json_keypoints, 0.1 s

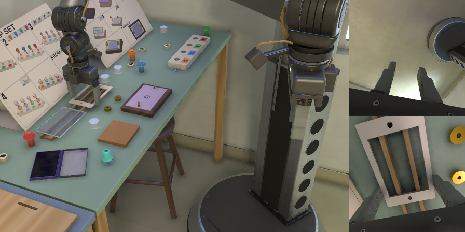R 496 -389 25, 0 0 -100, -56 83 0, 91. L 382 418 351, 0 0 -100, -68 -74 0, 40. Base. Camera 866 804 781, -43 -70 -57, -84 54 -3
{"right": {"points": [497.0, -389.0, 145.2, 527.2, -435.0, 25.1, 465.6, -343.0, 25.4]}, "left": {"points": [381.8, 418.4, 470.6, 361.4, 396.4, 350.6, 402.0, 440.5, 350.6]}, "base": [0.0, 0.0, 0.000]}

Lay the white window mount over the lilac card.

{"right": {"points": [497.2, -389.0, 150.1, 524.7, -431.0, 30.0, 468.4, -346.9, 30.3]}, "left": {"points": [381.9, 418.6, 470.6, 361.5, 396.6, 350.6, 402.1, 440.6, 350.6]}}
